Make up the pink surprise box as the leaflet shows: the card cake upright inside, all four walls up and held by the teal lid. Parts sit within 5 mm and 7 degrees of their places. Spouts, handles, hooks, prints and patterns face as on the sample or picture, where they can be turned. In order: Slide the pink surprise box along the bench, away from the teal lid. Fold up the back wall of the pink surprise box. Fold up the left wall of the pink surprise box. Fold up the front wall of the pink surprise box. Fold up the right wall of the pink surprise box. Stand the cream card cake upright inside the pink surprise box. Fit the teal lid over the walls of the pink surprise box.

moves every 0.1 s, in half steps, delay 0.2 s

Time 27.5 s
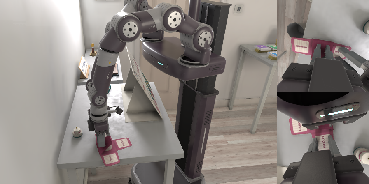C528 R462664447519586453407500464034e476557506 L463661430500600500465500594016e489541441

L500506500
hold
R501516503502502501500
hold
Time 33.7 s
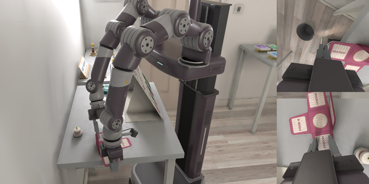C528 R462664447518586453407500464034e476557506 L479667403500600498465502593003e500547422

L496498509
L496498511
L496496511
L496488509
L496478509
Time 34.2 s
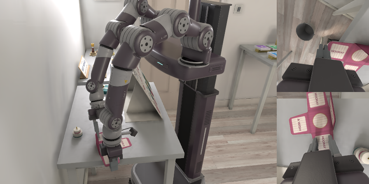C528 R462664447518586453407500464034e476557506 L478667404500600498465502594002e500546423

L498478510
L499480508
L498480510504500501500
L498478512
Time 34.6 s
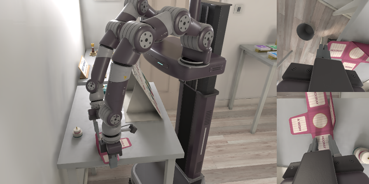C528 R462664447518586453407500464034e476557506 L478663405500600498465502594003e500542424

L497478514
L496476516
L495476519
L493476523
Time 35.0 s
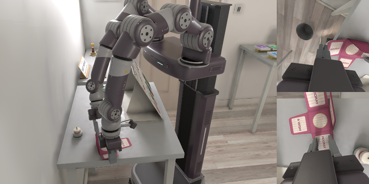C528 R462664447518586453407500464034e476557506 L477658407500600499465501594003e500537426

L493480525
L491486529
L487490534502500501500
L483494539
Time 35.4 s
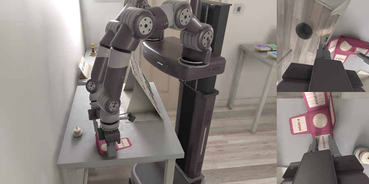C528 R462664447518586453407500464034e476557506 L476654411500600499465501594003e499532429

L485500539
L486504537
L487510536
L488516532
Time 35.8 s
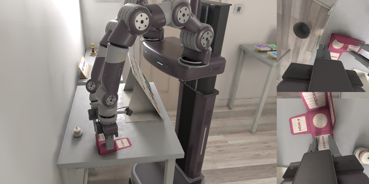C528 R462664447518586453407500464034e476557506 L473653419500600500465500594003e496532434

L487522527
L488526525
L492528521
L495528518
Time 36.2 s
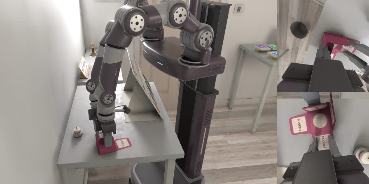C528 R462664447518586453407500464034e476557506 L470657425500600500465500594003e493535438

L496522511
L497516507
L499510504
L500506500
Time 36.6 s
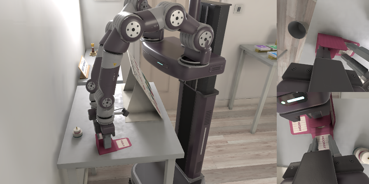C528 R462664447518586453407500464034e476557506 L469662429500600500465500594003e491540439

L500504500
hold
hold
hold
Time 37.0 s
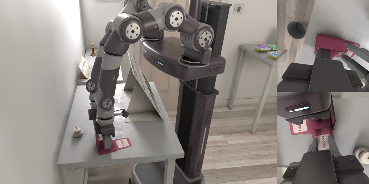C528 R462664447518586453407500464034e476557506 L469663429499600500465500594003e491540439

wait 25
L501494498
L501484496
L502472490
L503464486
L507462481
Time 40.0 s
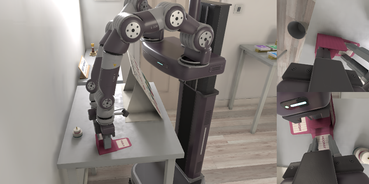C528 R462664447518586453407500464034e476557506 L469661428499600500465500594003e492537439

L509464476
L511470472
L515476472
L534488483
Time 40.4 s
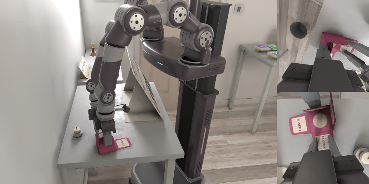C528 R462664447518586453407500464034e476557506 L471653424499600500465500594003e495531436

L554500499
L569512520
L574518537501500498513
L567524555
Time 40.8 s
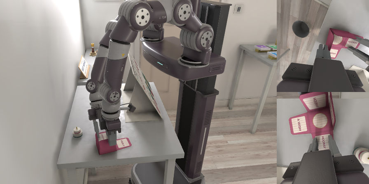C528 R462664447518586453407500464034e476557506 L480651421499600500465500594003e499528434

L555528568
L541530571501500498500
L530532567
L519534550501500498500
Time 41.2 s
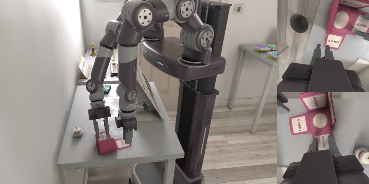C528 R462664447518586453407500464034e476557506 L493657434500600500465500594016e499531439

L513536533
L507530515
L500522504
L500512500
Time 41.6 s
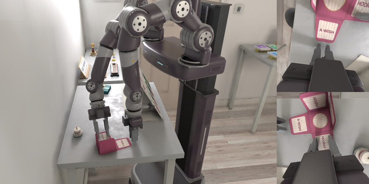C528 R462664447518586453407500464034e476557506 L497664443501600500465500594016e496538443

hold
hold
R504518501 L489504496
L481500493
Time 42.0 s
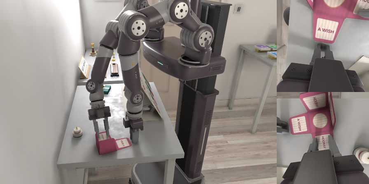C528 R462664447518586453407500464034e476558506 L497665444501600500465500594016e496538443

L479494492
L493492497
L500496500
L506504502
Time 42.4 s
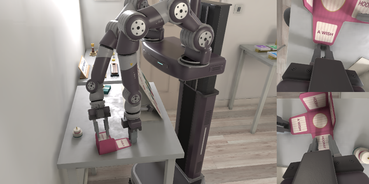C528 R462664447518586453406500465034e476557506 L496665443502600501465500594016e496538443

L500506500
L489502496
L489496496
L493490497
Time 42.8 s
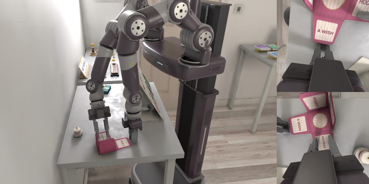C528 R462664447518586453406500465034e476557506 L496665443501600500465500594016e496538443

L493484497
L491482496
L491480496
L489478496499500504500
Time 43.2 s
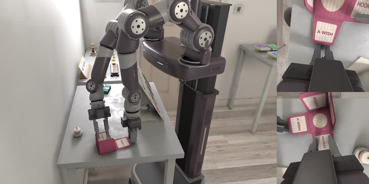C528 R462664447518586453406500465034e476557506 L495663443502600501465500594016e496536444

L485476494
L483476494499500504500
L479474492
L476476491
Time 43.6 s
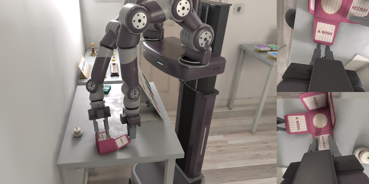C528 R461664447518586453406500465034e476558506 L494658442501600500465500594016e497531444

L472478489
L468484488
L464490487
L463494486
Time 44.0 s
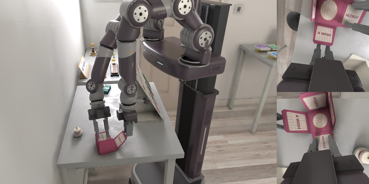C528 R461664447518586453406500465034e476557506 L488653440500600500465500594016e497527444

L463498486
L463504486
L466510487
L466516487
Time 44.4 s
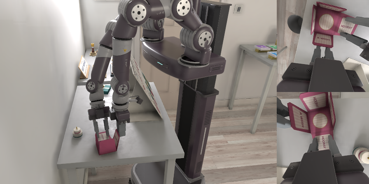C528 R461664447518586453406500465034e476557506 L481652438500600500465500594016e496528444

L472522489
L474526490
L479528492
L485528494
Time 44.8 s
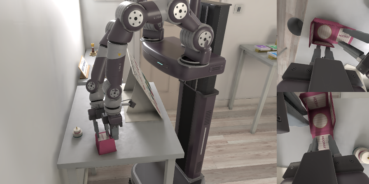C528 R461664447518586453406500465034e476557506 L475657435500600500465500594016e493533443

L491522496
L494516498
L498510499
L500506500
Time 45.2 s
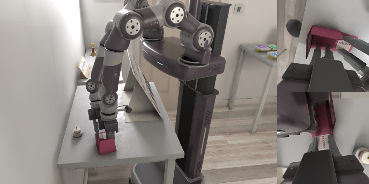C528 R461664447518586453406500465034e476557506 L472662434500600500465500594016e491539443

L500504500
hold
hold
hold
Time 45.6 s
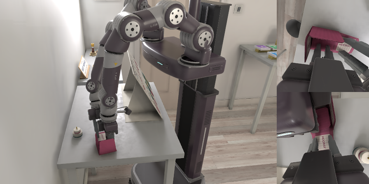C528 R461664447518586453406500465034e476557506 L472663434500600500465500594016e491539443

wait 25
L502490501500502500500
L504480501
L507470503
L511466504
L517464506
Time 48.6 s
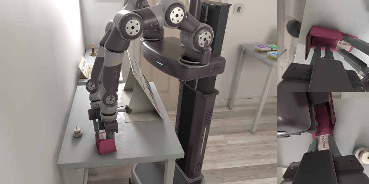C528 R461664447518586453406500465034e476557506 L472659434499600499466500594016e492536443

L523464507
L529470509
L531474509501502498500
R503506503 L519470505501504498500
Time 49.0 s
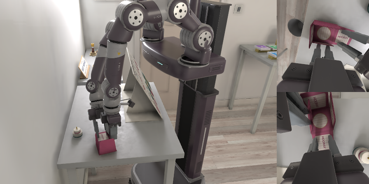C528 R461664447518586452406500465034e476557506 L476652436499600499466500594016e495528444

R503494503502500501482 L508466501501508498528
R500484511509500504500 L497474497500518500500
R497478518516500508500 L493484495500528500500
R495484524522500509500 L489492494500534500500
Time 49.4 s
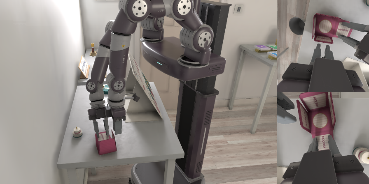C528 R461663447518587454406501465017e476555505 L479646436500600500470500595037e498521445

R495496526524498509500 L488498491500534500500
R492502527526498510500 L486500491500534500500
R492504527526500510500 L485500490500534500500
R492504527524500509500 L486500491500534500500
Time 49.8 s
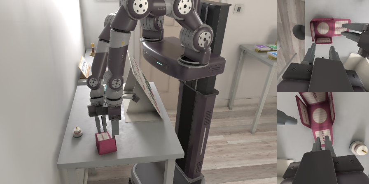C528 R460661452512594469407500464016e476548500 L477645434500600500495500600044e498522444

R494504528524500509500 L488500491500532500500
R494504528526500510500 L488500491497532501500
R492506527524500509500 L488502491497534501500
R493510523522500509500 L490506492500534500500
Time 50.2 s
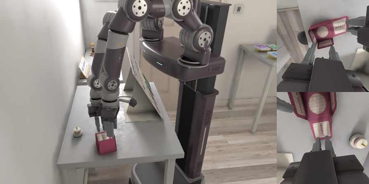C528 R458662458505599489407500464016e476546495 L474645431500600500523500597044e497523443

R493514519517500506500 L494512493500530500500
R496516511509500505500 L499514497500518500500
R500514504503500503500 L505514504
L507510505
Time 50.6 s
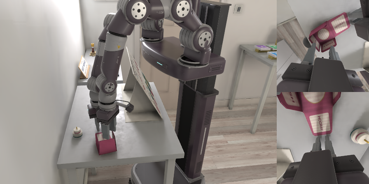C528 R456665462500600501407501464016e477549493 L472647430500600500542500591044e496526441

hold
hold
R505502493
R507500488
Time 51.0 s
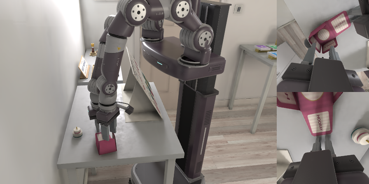C528 R456666462499600501407500464016e477550493 L472648430499600500543500590044e496526441

R506494489
R504490495
R502496501
R500504506
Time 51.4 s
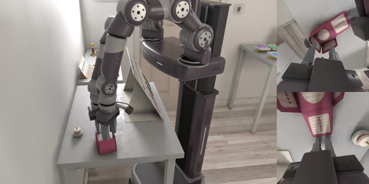C528 R457665461499600502407500464017e478550492 L472648430500600500543500590044e496526441

R502506501
R505500493
R505496493
R502490494
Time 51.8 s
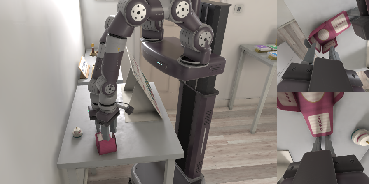C528 R457666461499600502407500464016e478550492 L472648430500600500543500590044e496526441

R502482494
R503478493
R505478493494500498500
R504476491491500496500
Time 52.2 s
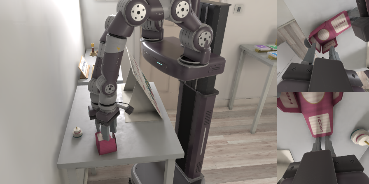C528 R457663460499600502407500464016e478548492 L472648430500600500543500590044e496526441

R505476487485500494500
R506474483478500491500
R507476481472500489500
R508480479468500488500
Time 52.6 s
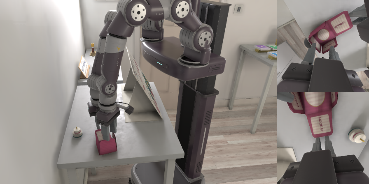C528 R458659459502600494407500464016e477542495 L473648430500600500543500590044e496526441

R509486476464500487500
R509490471464500487500
R511494466466500487500
R512498462468500488500
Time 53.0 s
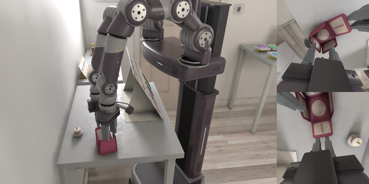C528 R460655454511595471407500464016e476543501 L473648430500600500543500590044e496526441

R514502463473500492500
R513504464481500495500
R514506469491500496500
R513508471
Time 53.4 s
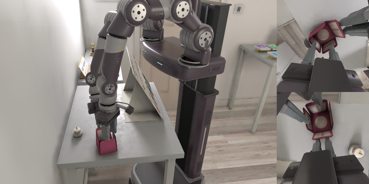C528 R463656446518586453407500464016e477550504 L473648430500600500543500590044e496526441

R513512471
R513518473
R509520476
R507520481
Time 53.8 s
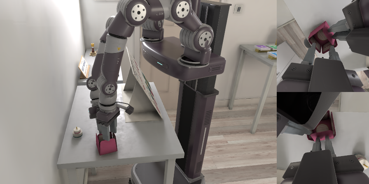C528 R465658439519585451407500464016e478554501 L473648430500600501543499590044e496526441

R504514489
R504508495
hold
R500504500
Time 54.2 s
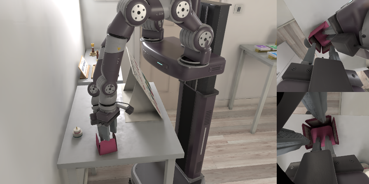C528 R467662435519585451407500464016e479558499 L473648430500600501543500590044e496526441

hold
hold
hold
hold
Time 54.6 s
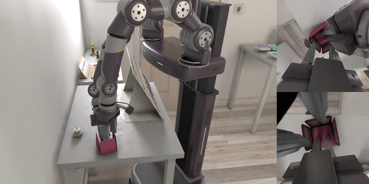C528 R466663435519585450407500464016e479559499 L472648430500600501543500590044e496526441

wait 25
R499496502
R499490504500498500500
R496478511
R494470517
R491466522504500501500
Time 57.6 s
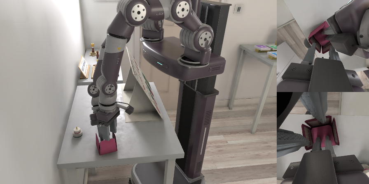C528 R466661436519585451407500463016e479556500 L472648430500600501543499590044e496526441

R489466528507500503500
R490470532513500505500
R487472534521500508500 L501506503
R481472540526500510500 L499490497499500502500
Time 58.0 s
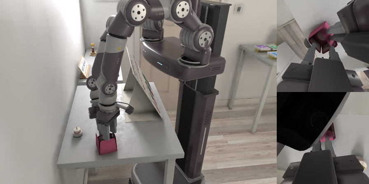C528 R464654441518587454407500464016e478547501 L472648430500600501543500590044e496526441

R470472544530500511500 L501472487500502504500
R447476538534500513500 L527466469507510511500
R422484526536500513500 L556474453511516517500
R408492516534502513500 L573482444513518522500
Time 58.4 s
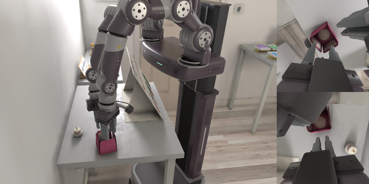C528 R458649449511595471407500463016e476537499 L473644428498600501544500590044e500522438

R404496511532502512539 L573484444513520522540
R417506511525502512500 L563484453510518519540
R434516509518502509500 L552488464508516514532
R459524508 L540490474507512511500
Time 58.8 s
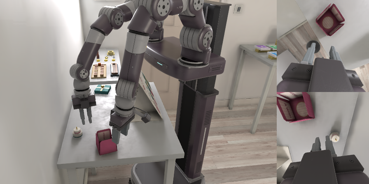C528 R439647451503600494407501464049e470546496 L487641416483598513556499583077e519520428

R479524505503500503500 L526492482503508508500
R492516503 L515496493
hold
L501498503500500500500
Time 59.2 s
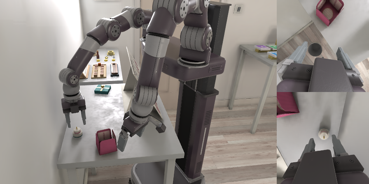C528 R432652452500600500407501464055e468555496 L495639410476595518562500579094e526521425

hold
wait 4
L503498503
R499498502
hold
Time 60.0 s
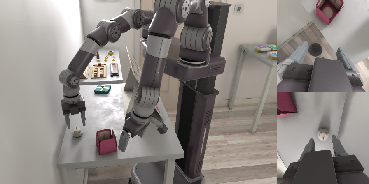C528 R431652452500600500407500464055e468555496 L495639410476595518562500579094e526521425

hold
hold
R500510504500500500497
R500522504500500500496
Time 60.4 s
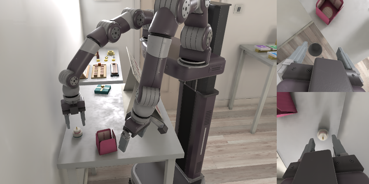C528 R431653452500600500407500464055e468555496 L495639410476595518562500579094e526521425

R500530504500500500497
R501528503
R501522503498500499497
R501512503
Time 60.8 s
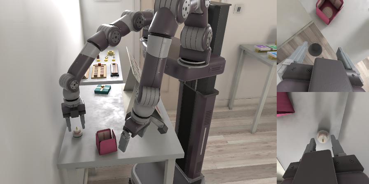C528 R431658452500600500407500464049e468562496 L495639410476595518562500579094e526521425

R501506503499500502497
hold
R501498503500500500497
hold
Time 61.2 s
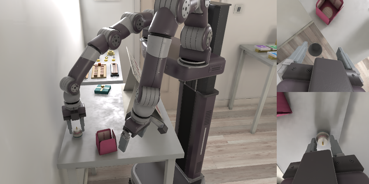C528 R431660452500600500407500464043e468564497 L495639410476595518562500579094e526521425

R501498503500500500497
hold
R503498503500500500497
hold
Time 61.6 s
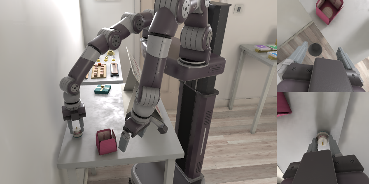C528 R431660452500600500407500464037e468564497 L495639410476595518562500579094e526521425

R501498503500500500497
hold
R501498503500500500497
hold
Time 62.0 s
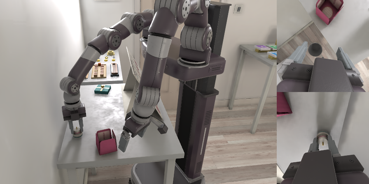C528 R431660452500600500407500464031e468564497 L495639410476595518562500579094e526521425

R501498503498500499497
hold
hold
R503480503499500502496
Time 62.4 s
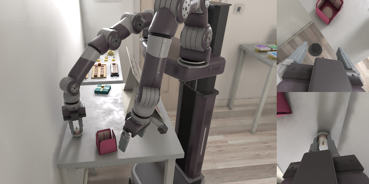C528 R431660452501600500407500464029e468564497 L495639410476595518562500579094e526521425

R506460502499500502508
R509436499
R517424496
R536422484
